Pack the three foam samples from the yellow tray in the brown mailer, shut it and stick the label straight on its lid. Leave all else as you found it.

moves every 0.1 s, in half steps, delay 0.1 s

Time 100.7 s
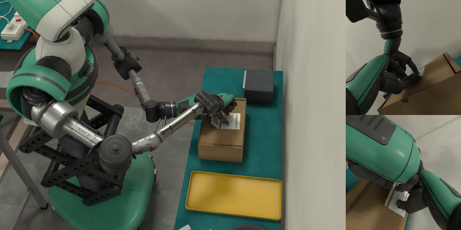C548 R523787494535593494519499598016t513526624i514570626m507544574r490540566l479539559e436739425 L510786496577563508437577502000t516464625i517443625m506455564r490457556l478459551e427786573

R496516497 L494498501t498503499m500500505l501501503
Rt507499500i502499500 L494496501m500499504
R499518498 L492496502i499499500m500500502r500500502l500500502
Rt506499500 L491496500t497498500m500500503r500500502
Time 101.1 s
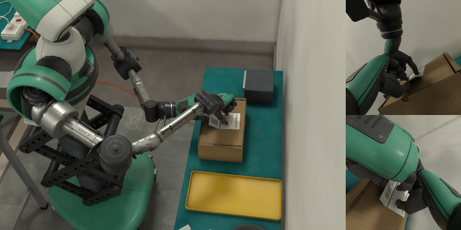C548 R522787494535594494518499598016t514525624i515570625m507544574r490540566l479539559e436739425 L509786497577563508437578502008t516471624i516439625m506456571r490459562l479460556e426786573

L491496500m500500502
R500518496t503500500 Lt497497499m500500502r500500502l500500502
Rt501504499i500495499m500500499r500500499 L494496501t497497499
Rt500509499i500491498m500500497r500500497l500500497 L492496502t497497499r500500502
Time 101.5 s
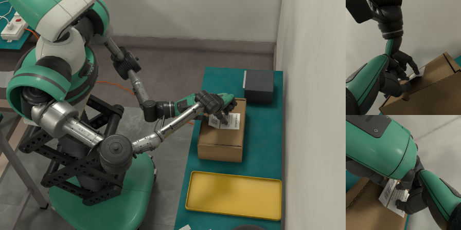C548 R523787495534594494518499598017t515524624i516569625m507544574r490540566l479539559e436739425 L508786497577563508437578502008t516470625i515438625m506456574r490459564l478461558e426786573

Rt501511498i501489497l501500497 L491496500t497497499
Ri501491498m500500497r500500497 L491494500
Rt501506499i500497500m500500497r500500497l501501498 L491494500t497497499
Rt502501500i500503501m500500497l500500498 L492494502
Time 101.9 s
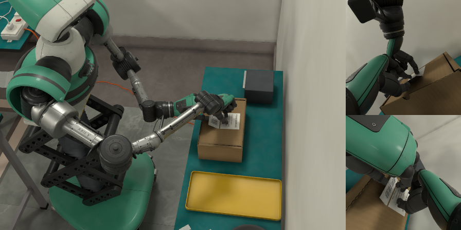C548 R523788494534594493518500598006t514531622i516559623m507544571r490540563l479539557e436739425 L507785497577563508437578502006t515469624i515438625m506456574r490459566l478461559e426786574

Rt501498501i499506502m500500497r500500497l500500498 L492496502
Rt502497501i499507502m500500497r500501498l500501498 L491496500
Rt502496501i499508502m500500499l500501500 L491496500t497498500
Rt501495501m500500502r499501501l500500501 L491494500
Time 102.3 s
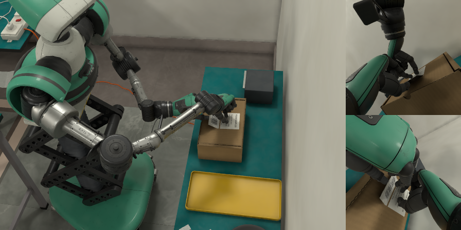C548 R523788494534594494518500598004t514532622i516559623m507544567r491540560l479540554e436739425 L507785497577563508437577502005t515468624i515438625m506456574r490459566l478461559e425786574

Ri499508502m500500503r499500502l500499502 L492496502t499499500
Rt501495502m500500503r500500503l500499502 Lt502501500
Rt501495502m500500503l500500502 L501502502
Ri499508502r500500502
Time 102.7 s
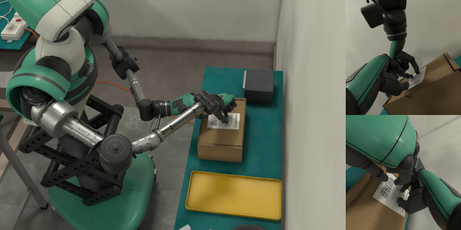C548 R523788494534594494518500598006t514531622i516560623m507544569r490541562l478540556e436739425 L505784497577563508437578502004t514466624i515438625m506456574r490459566l478461559e424787574

Rl501500501
Rm499500501l501500501
Rr500500501
Rm500500501
L504502500
Rm500500501 L506502499
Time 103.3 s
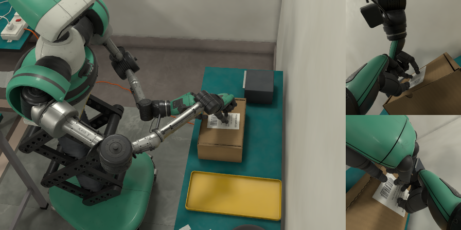C548 R522787494534594494518500598007t513531623i516563623m506543572r490541564l479540558e436739425 L505784497577563508437578502005t515467624i515438625m506456574r490459566l478461559e424787575

Rl500499501
hold
hold
R490514499 L477492513t500507500i499494500
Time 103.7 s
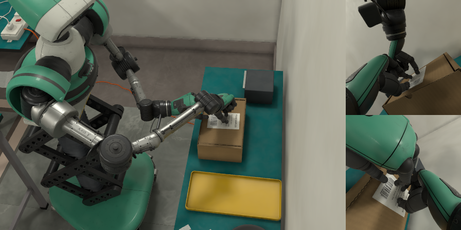C548 R522787494534594494518500598007t513531623i516563624m506543573r490541564l479539559e436739425 L505785497577563508437578502005t515467624i515438625m506456574r490459566l478461559e425787574

R479514500 L457484529t500512500i499488500
R471514502e488498484 L451482555499500498500t501517500i500484500
R468514504 L461484577498502497500t500518500i500483500
R468514504 L476490596495502496500t500518500i500483500e479486606
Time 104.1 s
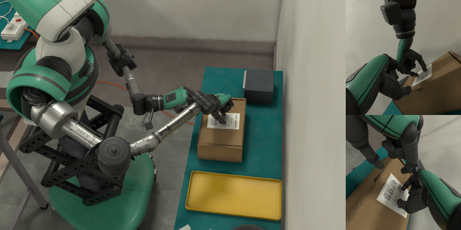C548 R519787495535594494518500598013t512527624i515566624m506543573r490541564l479539559e435739423 L498782505578562507437578502026t515481624i515424625m506456574r490459566l478461559e421788580

R466514505 L485494605494504494500t500518500i500483500e480474616
R466514505 L492496608496504493500t500517500i500484500e478460620
R465514503 L492494608496504493500t500517498i500485498e474448618
R463514504t503499500 L493494598496502493500i500490498e477442607
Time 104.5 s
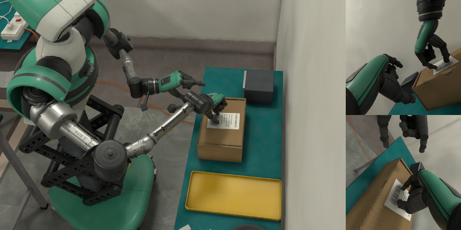C548 R514788496535594494518499598014t512526624i515567625m506543573r490541564l479539559e433738420 L495780526581559502441581502060t515505625i515402625m506456574r490459566l478461559e416783603

R468514504 L492496585497502495500
R479512503 L497498559498502497500
L498500538
L501500518499500498500
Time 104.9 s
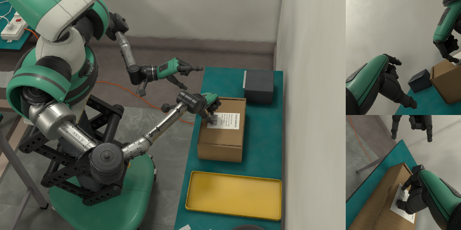C548 R509788497535594494518499598015t512526624i515568625m506543573r490541564l479539559e430739417 L493779541583556499444583501072t515513623i515394623m506456574r490459566l478461559e412771622

Rt503501500i501500500
Ri501499500m500500499l500501499 L500500500
Rr500500499
Rt503503500i501497500m500500498r500500498l500501498
Rt503504500i501496500m500500497r500500497
Rm500500497l501500498
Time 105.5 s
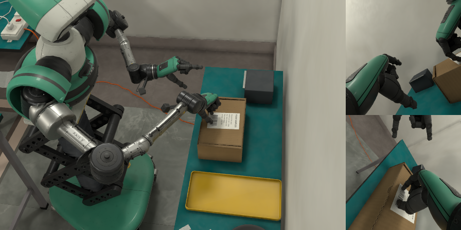C548 R509788497535594494518499598015t513526624i515568625m506544572r490541563l478540557e430738417 L493779542583556499444583501072t515513623i515394624m506456574r490459566l478461559e412769624

Rt502502500i500498500 L500498500
Rt502500500
Rt502499500i501500500m500500501
Rr500500501l500500501
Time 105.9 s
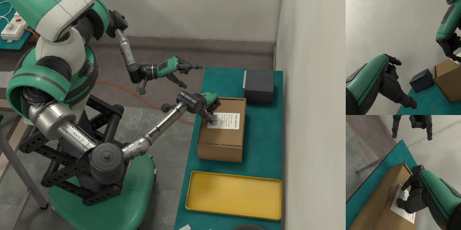C548 R509788497535594494518499598013t513528624i515567625m506544569r490541561l479540555e430738417 L493779542583556499444583501072t515513623i515394624m506456574r490459566l478461559e412769624

Rt502498500m500500502
R496512497r500500502l500500502
Ri500501501m500500502
R495502496t501496501i500503501
R492476493t501485503i499514503m500500502r500500501l500500501
R488450484501504502500t501469501i500526501m500500502r500500502l500500501
R483430466506512499500t501468499i500533497m500500502l500500502
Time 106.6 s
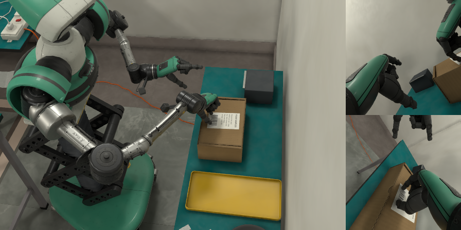C548 R508787496534594494518500598021t514522625i514573626m507543572r490541564l479540558e430738417 L493779542583556499444583501072t515513623i515394624m506456574r490459566l478461559e412769624

R475438443512520498500t500476497i501523496r500500502
R470450423518528495500t500489497e426478434
R467462408520534495500t500496499 L499500498
R464466403522536494500
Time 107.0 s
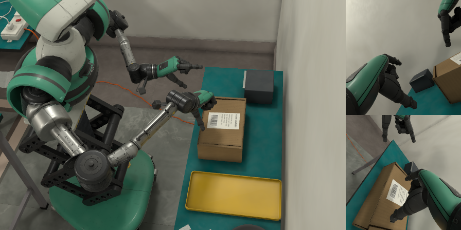C548 R504774486535593497531492595070t515489623i515605624m507543574r490541566l478540560e421734407 L493779542583556499444583501072t515513623i515394624m506456574r490459566l478461559e412769624

R466470407520536495500
R469472416519532496500
R475476431517526497500
R483486452512518498500
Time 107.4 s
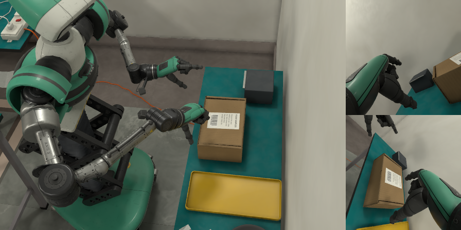C548 R497767468539592501552477582072t515488623i515605624m507543574r490541566l478540560e400730395 L493779542583556499444583501072t515513623i515394624m506456574r490459566l478461559e411769624

R491490471506512499500
hold
R500498496500502500500
R500500500
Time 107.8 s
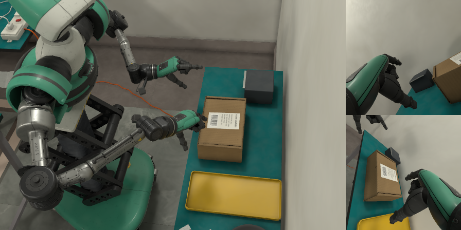C548 R494765461540591503559471575072t515488623i515605624m507543574r490541566l478540560e392727393 L493779542583556499444583501072t515513623i515394624m506456574r490459566l478461559e411769624

hold
hold
hold
hold
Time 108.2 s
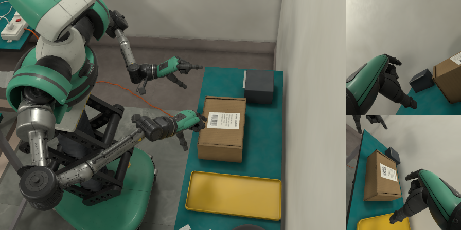C548 R494765461541591503559471575072t515488623i515605624m507543574r490541566l478540560e392727393 L493779542583556499444583501072t515513623i515394624m506456574r490459566l478461559e411769624

hold
hold
hold
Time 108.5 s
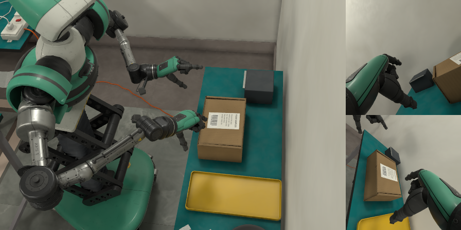C548 R494765461541591503559472575072t515488623i515605624m507543574r490541566l478540560e392727393 L493779542583556499444583501072t515513623i515394624m506456574r490459566l478461559e411769624

hold
hold
hold
hold
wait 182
done
